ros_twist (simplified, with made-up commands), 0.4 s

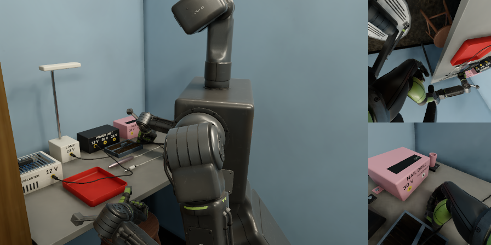R 437 -651 -3, 44 -13 -89, -32 -95 -2, 0, tips 18 36 106, 19 50 107, 6 44 68, -10 40 60, -21 39 55. L 260 -32 98, 11 -97 19, 12 20 97, 14, tips 17 -27 106, 17 -67 107, 7 -44 74, -10 -41 66, -22 -39 59. Base. Camera -28 733 624, 16 -93 -33, -98 -18 2

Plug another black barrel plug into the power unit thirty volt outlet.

right_twist: {linear: {x: -0.011, y: -0.016, z: 0.004}, angular: {x: -0.02, y: 0.00, z: -0.02}}
right_gripper: {position: 0.000}
right_thumb: {thumb_x: 0.000, thumb_y: -0.002, thumb_z: 0.001}
right_index: {index_x: -0.001, index_y: 0.001, index_z: 0.003}
right_middle: {middle_x: 0.000, middle_y: 0.001, middle_z: -0.005}
right_ring: {ring_x: 0.000, ring_y: 0.002, ring_z: -0.003}
right_little: {little_x: -0.002, little_y: 0.003, little_z: -0.006}
left_twist: {linear: {x: 0.001, y: 0.000, z: 0.000}, angular: {x: 0.00, y: 0.00, z: 0.00}}
left_gripper: {position: 0.014}
left_thumb: {thumb_x: 0.000, thumb_y: 0.000, thumb_z: 0.000}
left_index: {index_x: 0.000, index_y: 0.000, index_z: 0.000}
left_middle: {middle_x: 0.000, middle_y: 0.000, middle_z: 0.000}
left_ring: {ring_x: 0.000, ring_y: 0.000, ring_z: 0.000}
left_little: {little_x: 0.000, little_y: 0.000, little_z: 0.000}
cmd_vel: {linear: {x: 0.000, y: 0.000}, angular: {z: 0.000}}
